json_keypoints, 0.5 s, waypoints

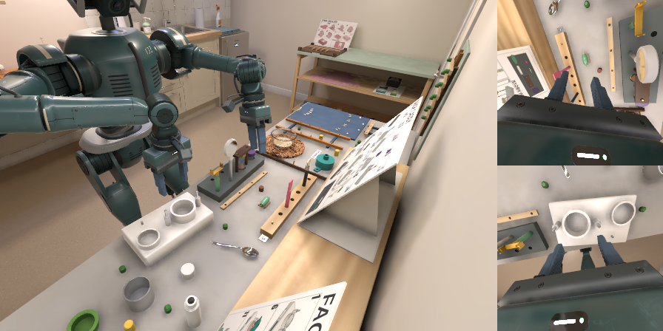R 437 -161 158, 0 0 -100, 0 -100 0, 63. L 552 68 204, 29 -15 -94, -82 46 -33, 43. Base. Camera 882 -489 605, -44 68 -59, 82 57 4
{"right": {"points": [436.6, -161.4, 278.3, 436.6, -119.7, 158.3, 436.8, -203.1, 158.4]}, "left": {"points": [517.1, 85.6, 317.7, 526.5, 82.3, 194.0, 578.3, 53.0, 214.8]}, "base": [0.0, 0.0, 0.000]}

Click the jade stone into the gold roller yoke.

{"right": {"points": [436.7, -161.4, 278.6, 436.7, -119.7, 158.6, 436.9, -203.1, 158.6]}, "left": {"points": [603.3, 93.0, 227.1, 571.6, 69.3, 109.5, 634.7, 68.5, 109.6]}, "base": [0.3, 0.2, 0.000]}
